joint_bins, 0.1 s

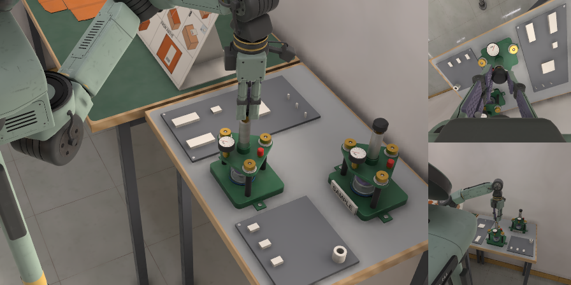R joints -35 112 61 106 -120 -109 125, 592 -161 219, 0 1 -100, 44 90 1, 28. Torso joints 591. Base. Camera 64 -927 1005, 37 62 -69, 86 -50 1

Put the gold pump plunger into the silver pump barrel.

128 127 129 129 129 129 127 43 128 128 128 128
